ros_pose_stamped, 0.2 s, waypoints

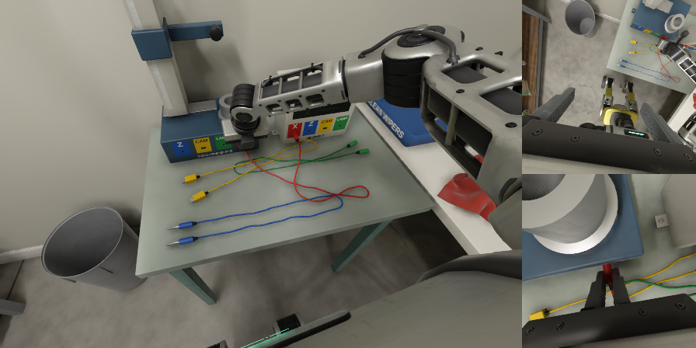R 575 -123 52, 38 -3 -93, -8 -100 0, 12. L 358 189 606, 0 0 -100, 0 -100 0, 110. Base. Head -18 52. Camera 112 -23 515, 59 -19 -79, -31 -95 0
right_pose: {position: {x: 0.5754, y: -0.1225, z: 0.0524}, orientation: {x: 0.981, y: -0.040, z: 0.192, w: 0.008}}
right_gripper: {position: 0.0122}
left_pose: {position: {x: 0.3580, y: 0.1888, z: 0.6062}, orientation: {x: 1.000, y: 0.001, z: 0.000, w: 0.001}}
left_gripper: {position: 0.1100}
base: {forward: 0.0000, left: 0.0000, turn_left: 0.000}
head: {pan: -0.313, tilt: 0.907}

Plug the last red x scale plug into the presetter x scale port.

right_pose: {position: {x: 0.5736, y: -0.1227, z: 0.0535}, orientation: {x: 0.981, y: -0.041, z: 0.191, w: 0.006}}
right_gripper: {position: 0.0000}
left_pose: {position: {x: 0.3572, y: 0.1886, z: 0.6067}, orientation: {x: 1.000, y: 0.001, z: 0.000, w: 0.001}}
base: {forward: -0.0002, left: 0.0000, turn_left: 0.000}
head: {pan: -0.311, tilt: 0.904}
